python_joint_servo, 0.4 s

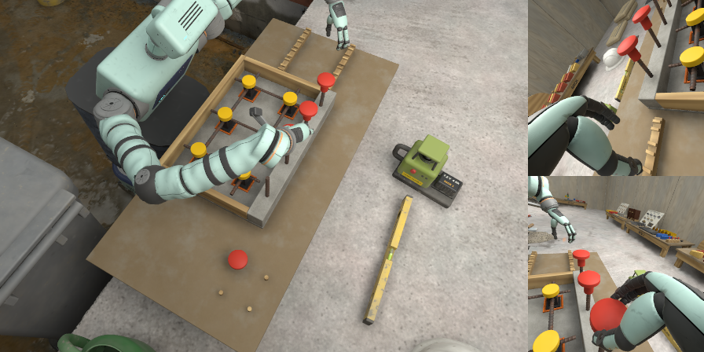R joints 122 60 -59 71 153 -92 38, 639 -76 422, -41 38 -83, 70 71 -2, 44, tips 13 11 105, 18 67 105, 3 68 105. L joints 125 105 -76 100 138 -82 15, 587 347 363, 0 0 -100, -82 57 0, 54, tips 13 -6 104, 17 -73 105, 4 -73 105. Torso joints 32. Base. Camera 843 -592 1217, -22 41 -88, 88 48 0
right.servo_j([2.138, 1.049, -1.034, 1.231, 2.674, -1.609, 0.665])
right.gripper.move(0.044)
right.move_thumb(0.013, 0.011, 0.105)
right.move_index(0.018, 0.067, 0.105)
right.move_middle(0.003, 0.068, 0.105)
left.servo_j([2.186, 1.826, -1.331, 1.750, 2.412, -1.427, 0.261])
left.gripper.move(0.054)
left.move_thumb(0.013, -0.006, 0.104)
left.move_index(0.017, -0.073, 0.105)
left.move_middle(0.004, -0.073, 0.105)
torso.move(0.032)
base.move(0.000, 0.000, 0.000)

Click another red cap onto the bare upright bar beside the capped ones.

right.servo_j([2.117, 1.055, -1.034, 1.253, 2.666, -1.594, 0.663])
right.gripper.move(0.029)
right.move_thumb(0.014, 0.032, 0.101)
right.move_index(0.017, 0.053, 0.103)
right.move_middle(0.003, 0.061, 0.103)
left.move_index(0.017, -0.072, 0.105)
